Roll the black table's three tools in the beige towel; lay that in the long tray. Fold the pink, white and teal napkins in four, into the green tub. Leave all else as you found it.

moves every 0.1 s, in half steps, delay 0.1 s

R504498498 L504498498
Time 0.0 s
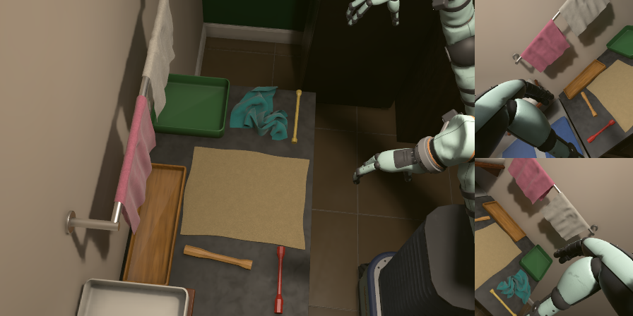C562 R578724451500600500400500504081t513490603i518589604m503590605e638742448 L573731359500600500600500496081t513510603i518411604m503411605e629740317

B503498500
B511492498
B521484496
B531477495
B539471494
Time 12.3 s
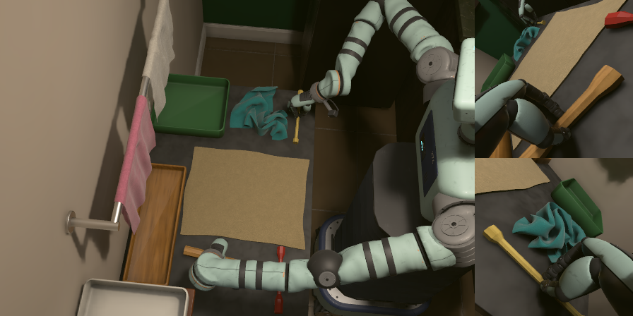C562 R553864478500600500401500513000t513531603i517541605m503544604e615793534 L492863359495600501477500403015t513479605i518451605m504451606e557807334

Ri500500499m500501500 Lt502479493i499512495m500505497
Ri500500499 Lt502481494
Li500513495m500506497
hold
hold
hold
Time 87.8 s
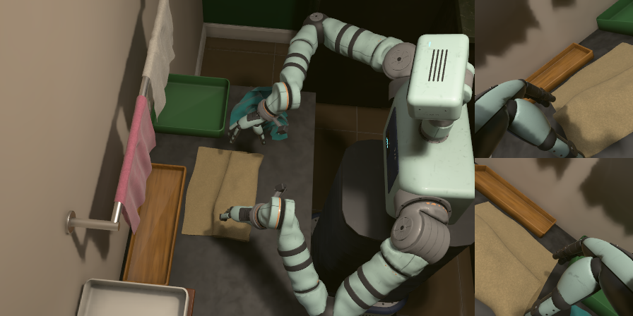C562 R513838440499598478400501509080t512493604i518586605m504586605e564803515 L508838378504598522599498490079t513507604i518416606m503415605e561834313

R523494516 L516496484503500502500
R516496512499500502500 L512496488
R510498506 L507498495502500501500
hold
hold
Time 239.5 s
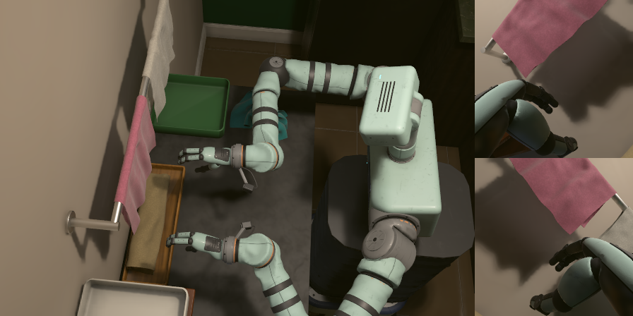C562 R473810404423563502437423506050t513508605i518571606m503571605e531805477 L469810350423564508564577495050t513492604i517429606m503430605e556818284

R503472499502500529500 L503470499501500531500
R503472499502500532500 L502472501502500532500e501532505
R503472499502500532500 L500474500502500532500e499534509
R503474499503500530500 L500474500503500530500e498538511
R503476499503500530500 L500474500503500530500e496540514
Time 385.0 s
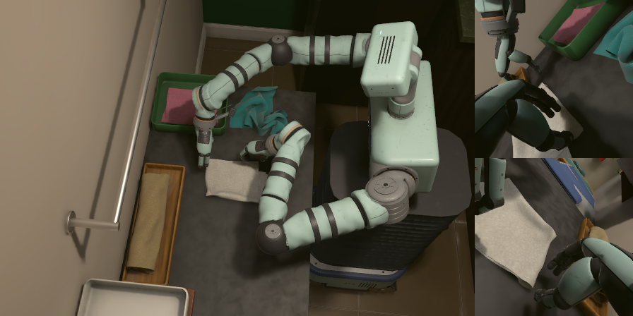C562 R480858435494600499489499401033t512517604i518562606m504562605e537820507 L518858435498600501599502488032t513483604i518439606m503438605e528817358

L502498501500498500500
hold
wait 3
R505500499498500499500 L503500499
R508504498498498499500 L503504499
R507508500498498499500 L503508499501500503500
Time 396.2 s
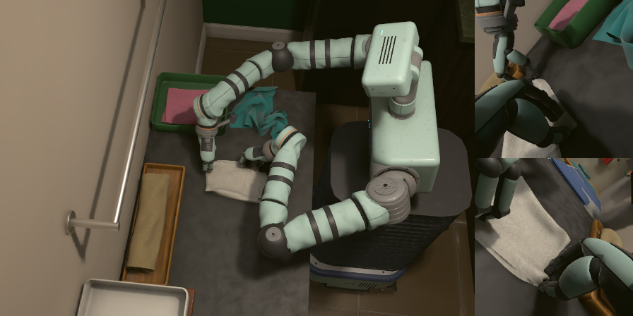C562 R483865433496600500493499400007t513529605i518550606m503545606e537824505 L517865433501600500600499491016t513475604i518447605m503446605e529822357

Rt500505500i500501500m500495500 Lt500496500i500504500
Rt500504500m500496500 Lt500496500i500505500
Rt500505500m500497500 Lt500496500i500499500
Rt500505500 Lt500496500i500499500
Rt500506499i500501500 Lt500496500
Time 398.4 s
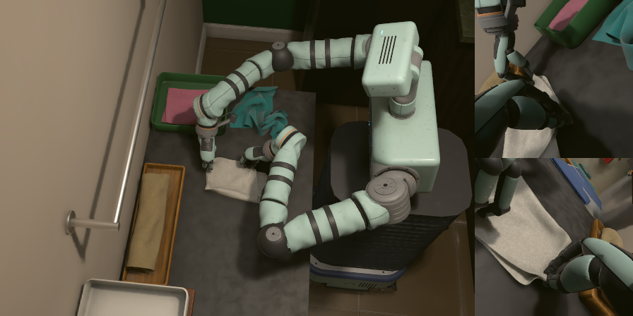C562 R483866433496600500493500400000t513537604i518548604m503536604e537824505 L517865433501600500600499491000t513461605i518450606m503448605e529822357

R502492501 L503492499
R503486499 L504484498
R504482498 L504478498
R505480499 L504476498
R505482499 L505478496500502500500m500506498
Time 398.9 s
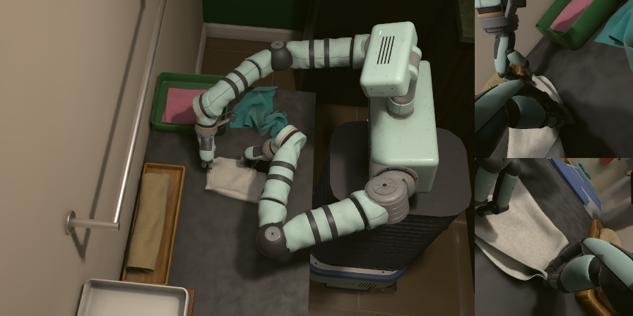C562 R483864433496600500492500400000t513538604i518549605m503535604e537823505 L517863433501600500600499491000t513461605i519450606m504449605e529819357

R504484498500502500500 L504480498
R502484497 L503480495500502500500
R503484495500502500500 L503478495
R504484493499504502500 L504480493499504502500i498514495
R506484494499504502500 L505482491
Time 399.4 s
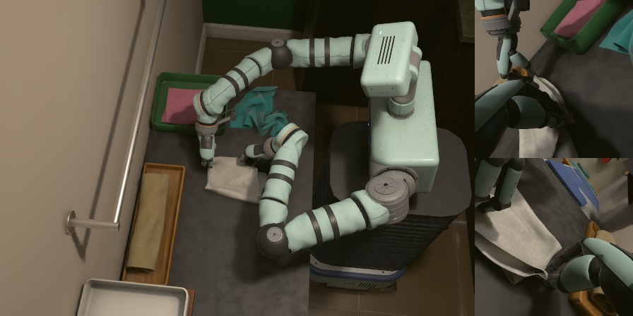C562 R483860432496600501491500400000t513538604i518549605m503535604e537821505 L518857431501600500599499489000t513461605i519450606m504449606e529815355

R506484494 L503480490500502500500
R504484493500504500500 L502480492500504500500t502481492
R504484493 L503482490m500506497
R505486491501504503500 L504482489500502500500
R505488491 L505484491500504500500
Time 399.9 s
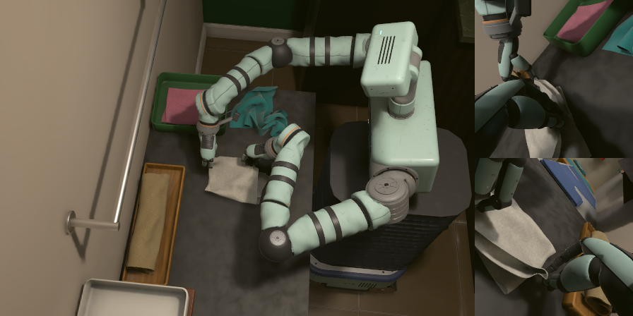C562 R483856430496600500488500401000t513538604i518549605m503535604e536818505 L518853429501600500599499486000t512461605i517450606m504449605e530812352

R504488493500502500500 L505486491
R503490495 L504488493
R503492495500502500500 L503490495499502502500
R504494498
hold
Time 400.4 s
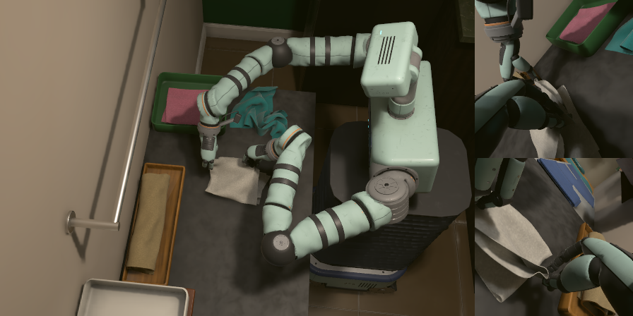C562 R484854428495600501486500401000t513538604i518549605m503535604e536817504 L518850426500600500599500484000t512461605i517450606m504450605e531810349

hold
hold
R506498501499504502500 L505498499500502500500
R511500502499508502500 L509502493500506500500
R513502501500510500500 L511504490500512500500
R515504502500514500500 L512506491500514500500
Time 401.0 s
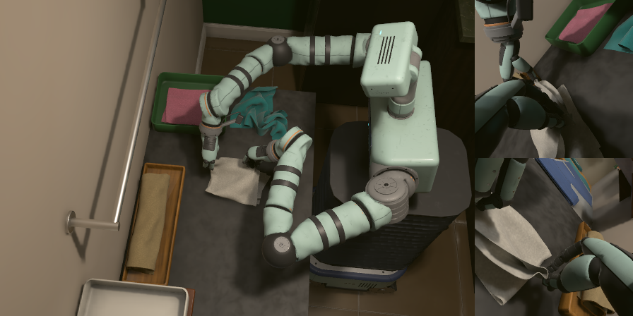C562 R485854427494600501482500402000t513538604i518549605m503535604e536817505 L519850425500600500598500481000t512461605i517450606m504450605e531811347

R515506502500516500500 L513508489500516500500e516532477
R514506504500516500500 L512510491500516500500
R512508503500516500500 L510514494500516500500
R511510502498512499500 L508516498500514500500
R507512504498508499500 L505516499500508500500
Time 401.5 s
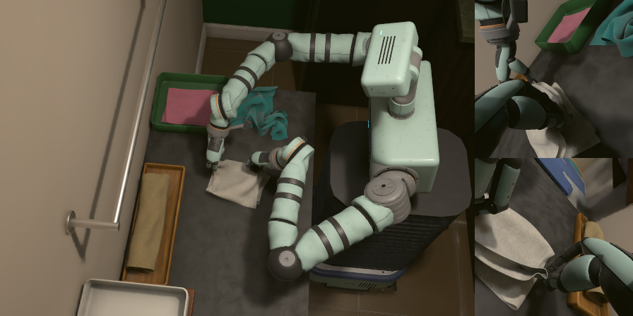C562 R488856428494600502468500405000t513538604i518549605m503535604e537817510 L522854423500600500594500467000t512461605i517450606m504450605e535818341

R506512506 L504516500
R506510506 L503516502
R505510503 L505516503
R505512503 L505516503
R504512505 L503516502
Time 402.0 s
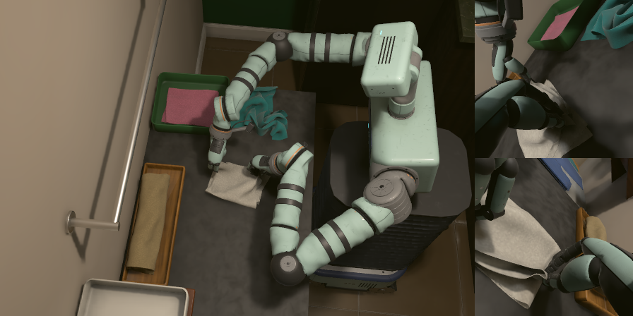C562 R489860428495600501465499406000t513538604i518549605m503535604e538820511 L522859423500600500593500463000t512461605i517450606m504450605e537822340

R504508505 L502514504
R502506504 L502512504
R502506504 L503508502
R503504502 L503504502
hold
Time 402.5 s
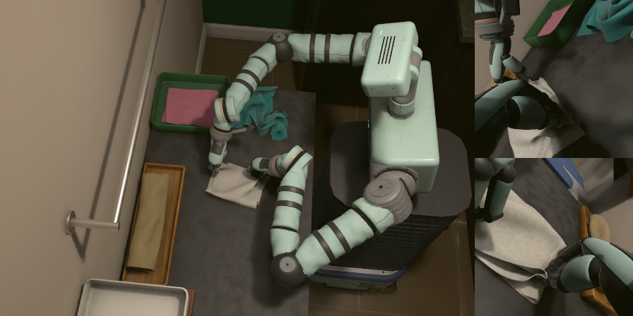C562 R489863429495600501465499406000t513538604i518549605m503535604e538822512 L523863423500600500593500464000t512461605i517450606m504450605e538826340

L502498501
L502498501
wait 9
Rt502514494 Lt502482493i500513495m500505498
R502496504t501505497i500496498m500504500 L504498500t501492497i500507497m500501499
R503496506t500490500i500506500m499515501 L507496500t500509500i500496499m500494500
R504496505t501485500i500511500m500522501 L507496500t500520500i500490500m500490501
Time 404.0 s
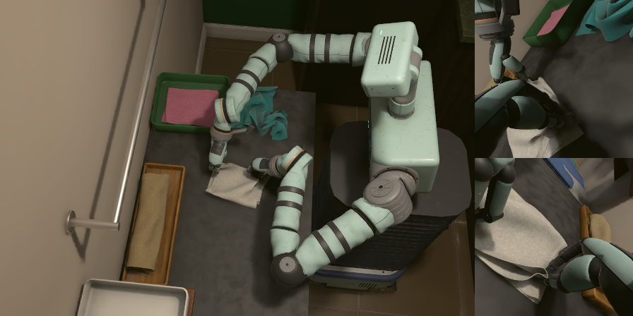C562 R489864430495600501465499406000t513538604i518549605m503536604e538822512 L523864423500600500593500464000t513462605i518450606m504449605e538826340

R504496505t500479501i500512501m500520501 L507496500t501520499i500488500m500490501
R504496505m501513501 L505496499t500515499i500492500m500494500
R504494505t499492500i500503500m501506500 L505496499
R504494505 L507494500t500502500
R503494506 L507494500
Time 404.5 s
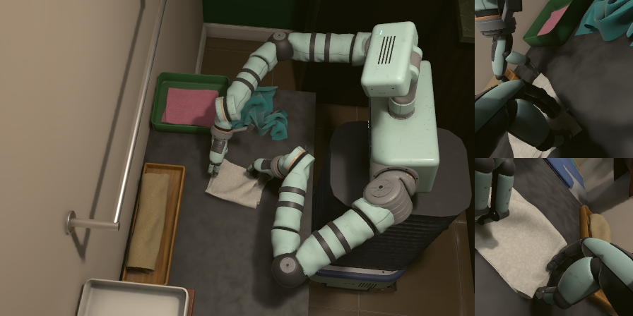C562 R490863431495600501465499406029t513518604i518561605m503560605e539822514 L524863423500600500593500464030t513481604i518439605m504439605e538826340

R503496506 L507496500
R504496505 L507496500
R504494505
R504494505 L504494500
L506494501
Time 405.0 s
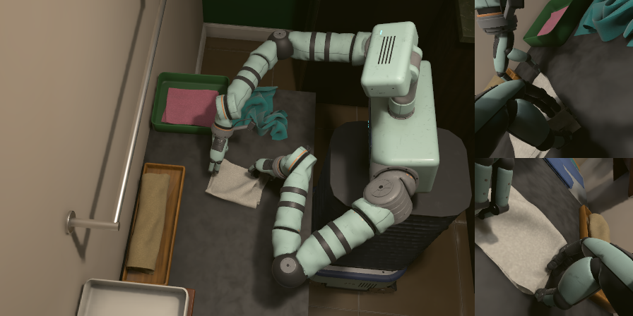C562 R490863432495600501465499406030t513518604i518561605m504561605e539821515 L525863422500600500593500463030t513482604i518439605m504439605e538826340

R503496502 L504496500
R503496502 L504496500
R503496502
hold
hold
R503488502 L504490500
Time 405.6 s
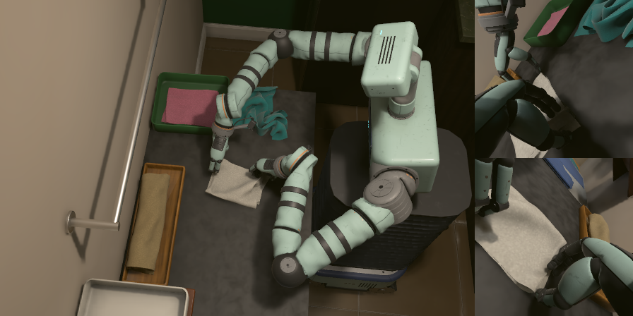C562 R490863432495600501465499406030t513518604i518561605m504561605e539821516 L526862422500600500593500464030t513482604i518439605m504439605e538825340

R504480505 L504480500
R504472505 L504472500500502500500
R502468504 L505468499500504500500
R502472501502500501500 L504470498500514500500
R502476497502498501500e495480493 L500476496500526500500
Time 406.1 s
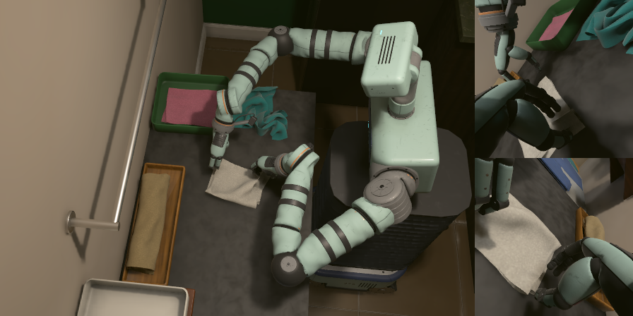C562 R491858433495600501465499406030t512518604i518561605m504561605e539818516 L526858422500600500593500462030t513482604i518439605m504439605e537821339

R501480494 L498480492500532500500
R499482490 L497482489500532500500
R498482487 L495484485500530500500
R497484485 L493486484500530500500
R497486482501498503500 L491488483500532500500
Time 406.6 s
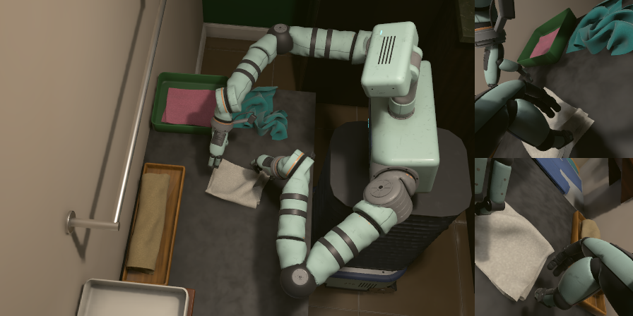C562 R490853431495600502466500406030t513518604i518561605m504561605e538814514 L525853419500600500579500438030t513482604i518439605m504439605e543819331

R496488479 L490488482500532500500e526506471
R496492479 L488490481502528501500
R495494481 L488494481500524500500
R497494485 L492496486500518500500
R499496490 L496496491500512500500
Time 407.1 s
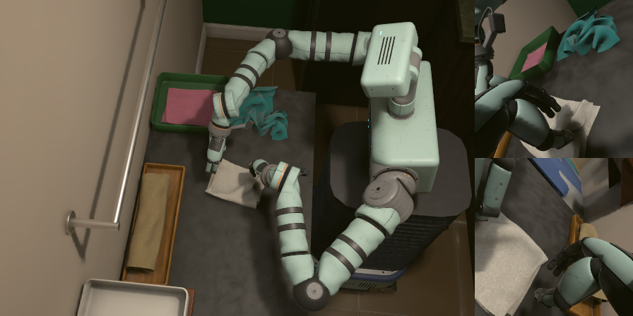C562 R488851425494600502467500406030t513518604i518561605m504561605e536813508 L522851414500600500559500419030t513482604i518439605m504439605e550819324

R500496496 L499496497500506500500
hold
L502498501
L502498501
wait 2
R503498499t500499500i500501500m500502500 L503496499500506500500t500503500i500498500m500498500
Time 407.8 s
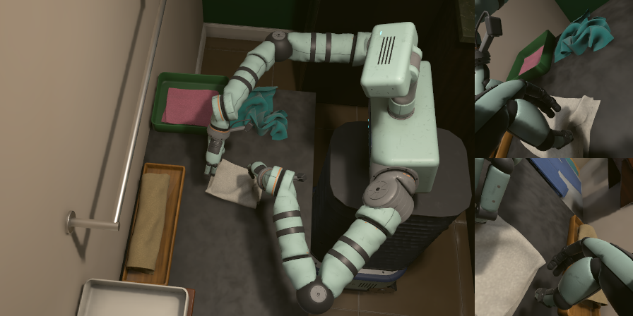C562 R487851423494600502467500406030t513518604i518561605m504561605e536813506 L521851412500600500554500416030t513482604i518439605m504439605e552819322

R503498495500498500500 L501496498500514500500
R502496492 L500498496500522500500
R502498489497498501500 L500500493500526500500t500501500
R502500485497498501500 L498500492499528502500
R502500485498498499500 L498500492499528502500
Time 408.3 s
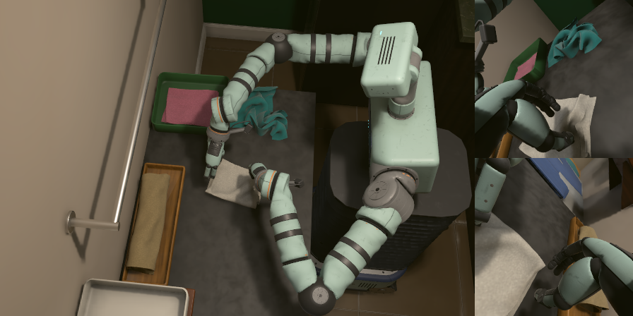C562 R487851421493600502468500405032t512517604i518562605m503562605e536813504 L520851411500600500540500409035t513484604i518437605m504437605e553820321

R501500487 L496500491500528500500
R502500485500496500500 L496502491500528500500
R502502485 L496502491500528500500
R502502485497498501500 L494502490498528499500
R502502485497498501500 L494504490498528499500
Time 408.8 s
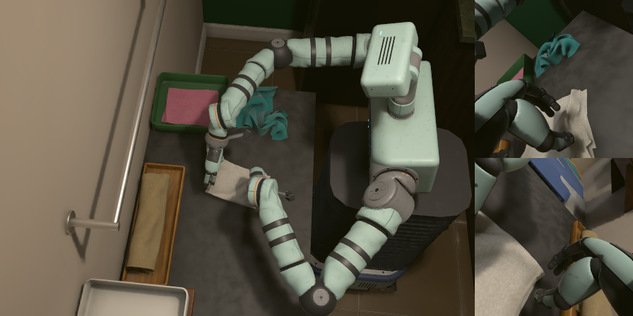C562 R487852417494600501470499404033t512517604i518562605m503562605e535814499 L519852408500600501514501401035t513484604i518437605m504437605e553822321

R502504485 L493504491500528500500
R503508483500498500500 L493508489499528502500
R502512485500498500500 L493512489497528501500
R502514485497498501500 L492514490497526501500
R503514488499498502500 L492514490497522501500
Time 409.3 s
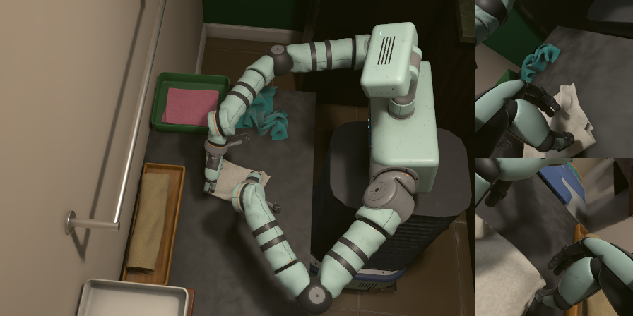C562 R487855412495600500472499404033t512517604i518562605m503562605e536816495 L516855404500600500487500401035t513484604i518437605m504437605e551824324

R503512490 L495512493498516499500
R503508495 L498508496500510500500
R504502498
L502498501499502502500
hold
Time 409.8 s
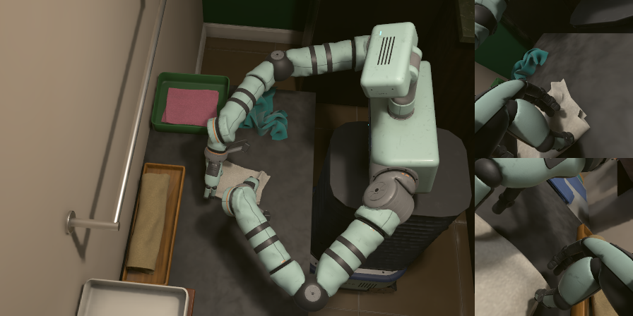C562 R487858409494600500473498404033t512517604i518562605m503562605e536818492 L514858402500600500474500404035t513484604i518437605m504437605e550826325

hold
R502500501 L499500502
R502504501 L499504502
R503508502 L499508502
R502510504 L499510502
